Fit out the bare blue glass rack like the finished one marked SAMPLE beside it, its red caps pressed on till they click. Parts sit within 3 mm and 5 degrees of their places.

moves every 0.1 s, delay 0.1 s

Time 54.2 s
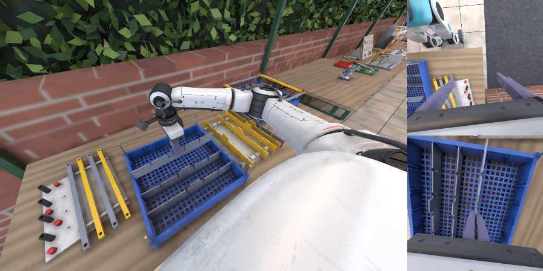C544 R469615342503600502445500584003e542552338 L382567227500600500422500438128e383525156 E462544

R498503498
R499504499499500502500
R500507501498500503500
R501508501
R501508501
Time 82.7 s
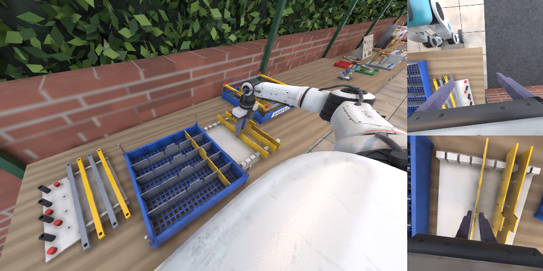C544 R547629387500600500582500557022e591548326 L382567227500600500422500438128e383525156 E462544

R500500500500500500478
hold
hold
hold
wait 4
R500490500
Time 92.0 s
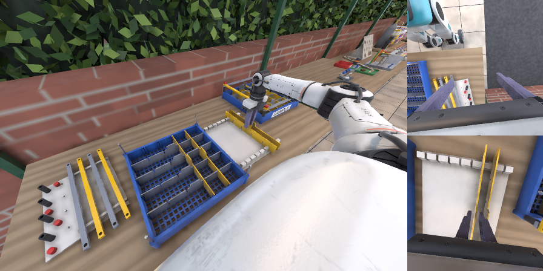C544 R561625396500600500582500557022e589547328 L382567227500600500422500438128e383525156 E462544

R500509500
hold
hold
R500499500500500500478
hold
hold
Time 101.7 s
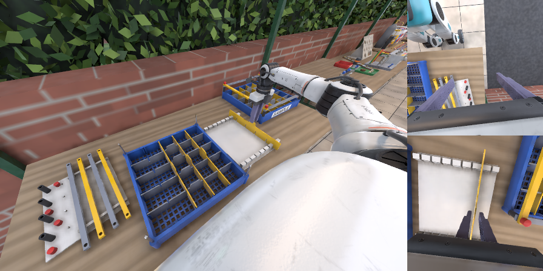C544 R568618401500600499582500557022e587544329 L382567227500600500422500438128e383525156 E462544

hold
hold
hold
R500506500
R499512501
R499518501
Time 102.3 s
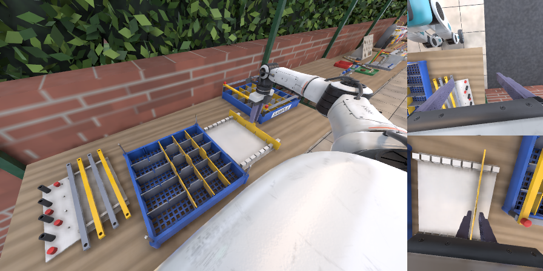C544 R568619401500600500582500557022e588545329 L382567227500600500422500438128e383525156 E462544

R500521500
R500519500
R500515500
R500508500
hold
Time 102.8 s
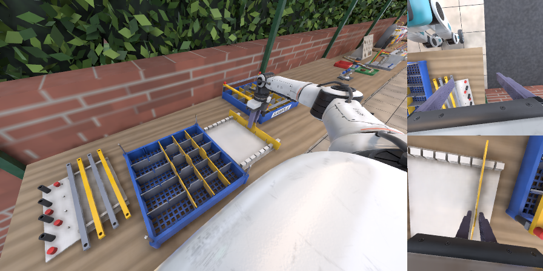C544 R568628401500600500582500557022e585548330 L382567227500600500422500438128e383525156 E462544

hold
R500500500500501500478
hold
hold
hold
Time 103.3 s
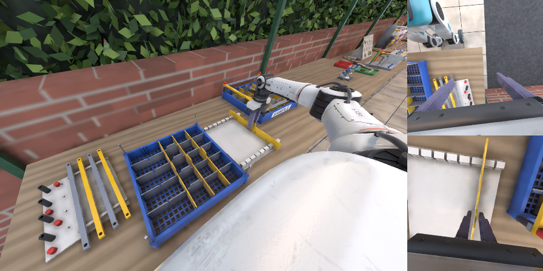C544 R568629401500600500583500556022e585548330 L382567227500600500422500438128e383525156 E462544

hold
hold
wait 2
R500491500
R500479500
R500463500
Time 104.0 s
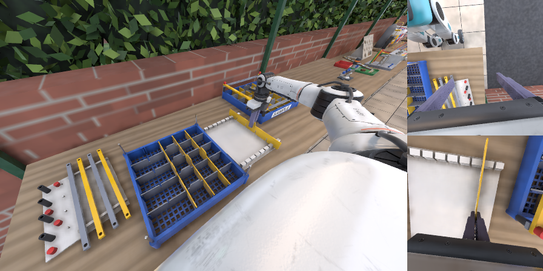C544 R568626401500600500583500556003e586548329 L382567227500600500422500438128e383525156 E462544

R497451499
R487447491
R475450482e510484495
R463461474
R454474467
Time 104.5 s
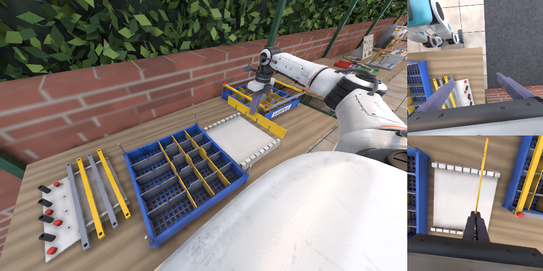C544 R560601396500600501583499556003e590540328 L382567227500600500422500438128e383525156 E462544

R449482464
R447485463498500500500
R446487462
R446489462
R446492462
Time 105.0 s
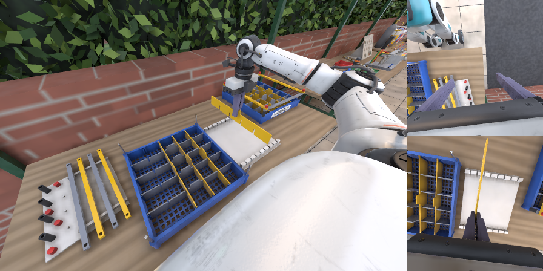C544 R532591376501600500583499556003e589539329 L382567227500600500422500438128e383525156 E462544

R446496461e475501513
R446499462498500500500e470500514
R447501462e465502514
R447503462e462502513
R447506461
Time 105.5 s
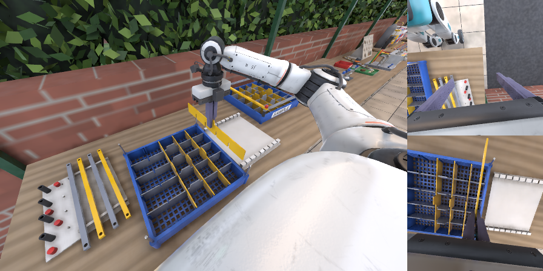C544 R503590355502600498583499556003e574540336 L382567227500600500422500438128e383525156 E462544

R447507462499501500500
R447508462
R448509463
R448510463499500501500
R448512463
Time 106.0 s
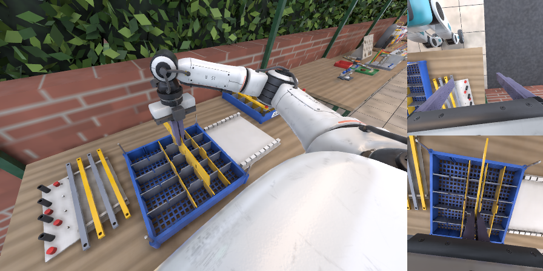C544 R473594334503600498583499555003e548541340 L382567227500600500422500438128e383525156 E462544

R450515464
R460522471500500500500
R471529479
R484528489
R494523496
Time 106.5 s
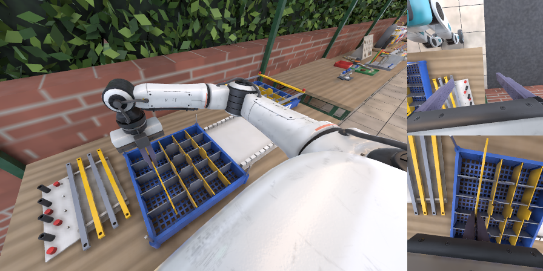C544 R452606318503600497583499555003e524547336 L382567227500600500422500438128e383525156 E462544

R499515500
R500509500
R500505500
R501503500
hold
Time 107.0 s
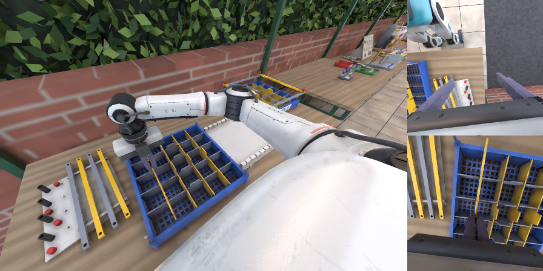C544 R451612318503600497583500555003e523550335 L382567227500600500422500438128e383525156 E462544

R500500500
hold
R500500500
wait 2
R500502500
R499505500500500501500
R500508500
R500508501
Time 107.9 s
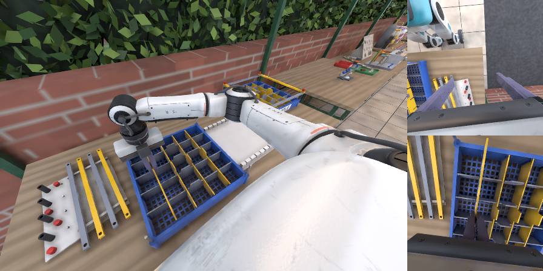C544 R451614318502600497583500555003e523551335 L382567227500600500422500438128e383525156 E462544

R499506502
R498504502
R499505501501500501500
R500506500503500502500
R500507500
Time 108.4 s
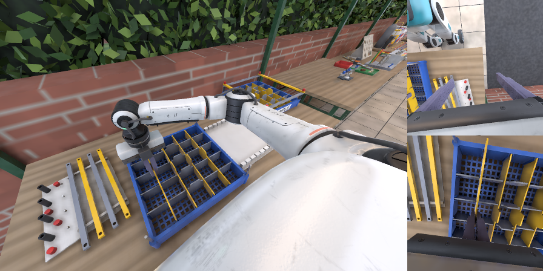C544 R450617319501600498584500555003e523553335 L382567227500600500422500438128e383525156 E462544

R500508500
R500514500
R500518499
R501518499
R501517500
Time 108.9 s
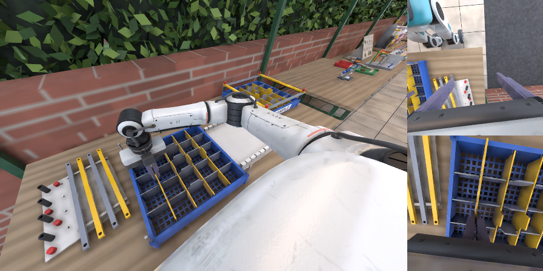C544 R451623318500600499583500555003e524556334 L382567227500600500422500438128e383525156 E462544

R500512501
R499506500
hold
hold
R500502499500500500519
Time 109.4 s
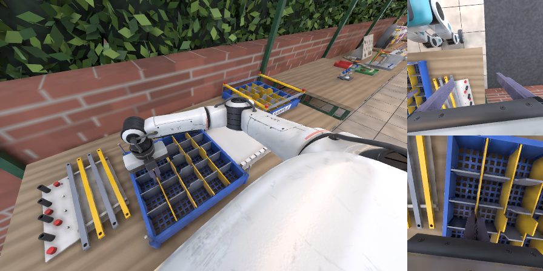C544 R450629318500600500583500555003e524558333 L382567227500600500422500438128e383525156 E462544

hold
hold
hold
R500502499
hold
R500498501
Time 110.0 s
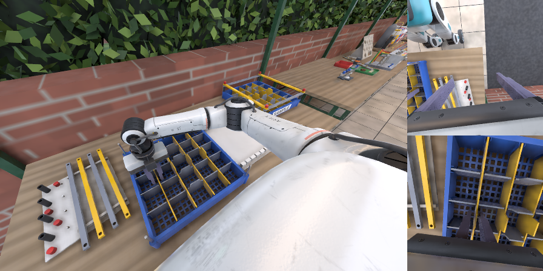C544 R451629318500600500583500555022e524558333 L382567227500600500422500438128e383525156 E462544

R500489501
R500478500
R500462500
R503448501500500500514
R513442504
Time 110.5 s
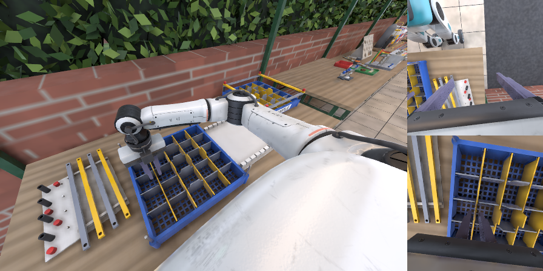C544 R451616319500600500584500555022e524554334 L382567227500600500422500438128e383525156 E462544

R526444508499500499540
R542454513499500499539
R555465517500500500540e554473511
R560472518500500500531e562474507
R561474518499500499537
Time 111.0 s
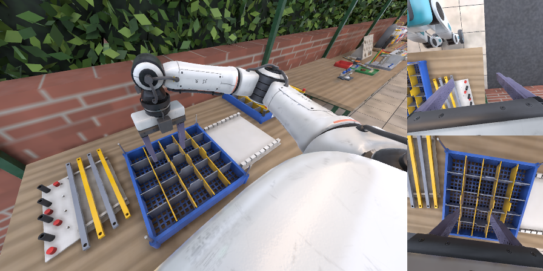C544 R471590325499600500584501555100e541540340 L382567227500600500422500438128e383525156 E462544

R561474518
R562475519
R562475519500500499500
R561475518
R558476518
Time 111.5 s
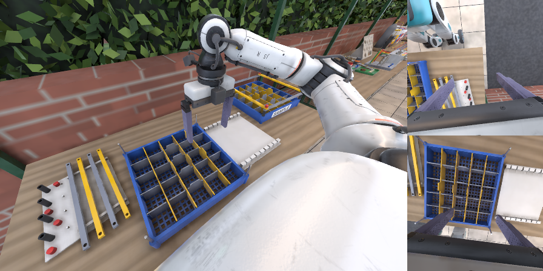C544 R505576335499600500583501555128e574534336 L381566227500600500422500438128e383525156 E462544

R552479516
R540485512
R526490508
R512495504
R503499502
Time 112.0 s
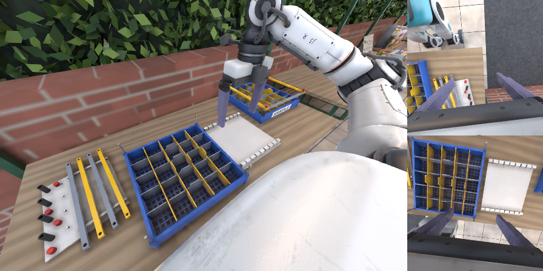C544 R526567341499600499583501555128e592532326 L381566227500600500422500438128e383525156 E462544

hold
hold
L498505507501504501483
L495512516503508502460
L491523527506513503460
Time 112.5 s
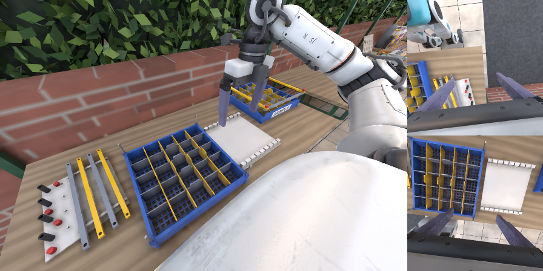C544 R527567341500600499583501555128e593532326 L381568229499600501419500441127e383525157 E462544

L488531537508519503460
L488537544510523504460
L489542548511524504460e494505514
L492544549511523504460e494503515
L495546548511522503472e493508520
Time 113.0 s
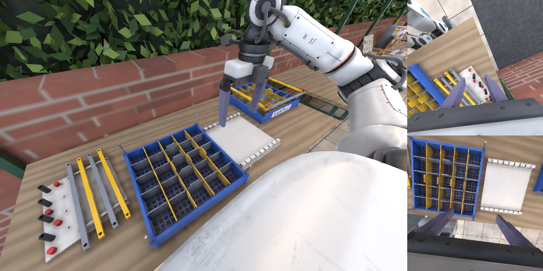C544 R527568341500600499583500555128e593533326 L375588251497598518403502476047e380528163 E462544

L498548544511520502500e494513519
R500500500e501499500 L500551539510518501500e495514520
L500551528507513501500
L500549516504507501500
L500538507503503501500
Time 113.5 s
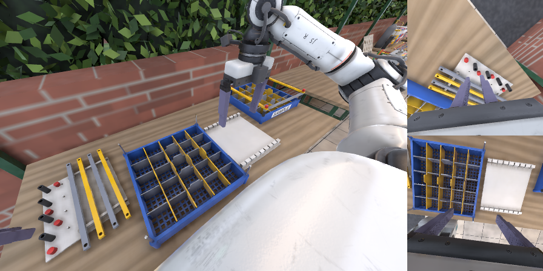C544 R527568341500600499583500555128e593532326 L375615271503595532400501508030e377534175 E462544

L500525502
L500512500
L500504500500500500500
L500500500
hold
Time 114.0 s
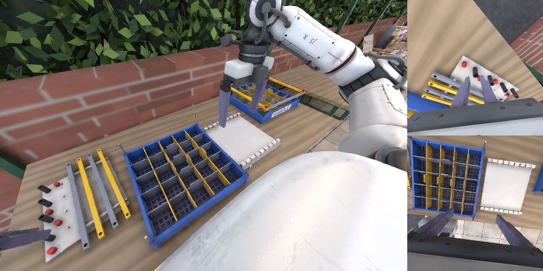C544 R527568341500600499583500555128e593532326 L375624272503594534400500510030e376538177 E462544

hold
hold
L498506500
L497513499
L498516499
L499515499
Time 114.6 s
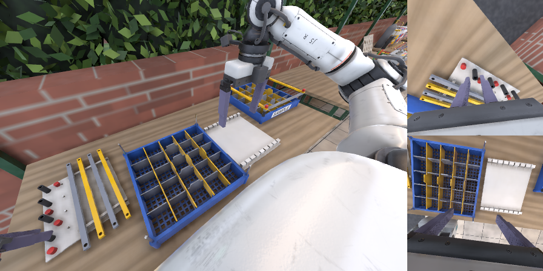C544 R527568341500600499583501555128e593532326 L374628272503594534400500510030e376539178 E462544

L500509500
hold
L500500500
L500500500500500500470
hold
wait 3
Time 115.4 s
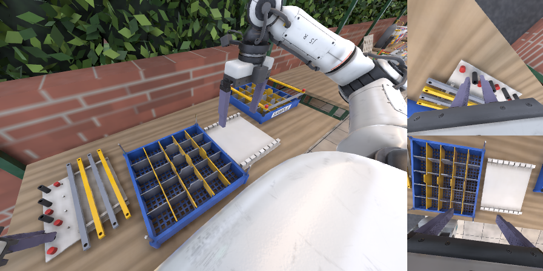C544 R527568341500600499583500555128e593532326 L374631272503594534400500509026e376540179 E462544

hold
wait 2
L500490500
L501478500e500489495
L502462500
L506451500500502500500
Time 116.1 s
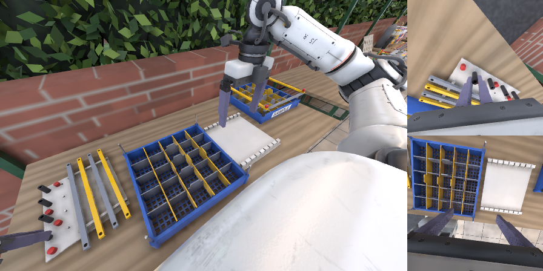C544 R527568341500600499583500555128e593532326 L374627272503594534400500509017e376538178 E462544

L524451502499508499500
L543459503499514499500
L558472505500518500500e499489507
Re499501500 L566483505500521500500e498491514
L568487506500524499500e498492522
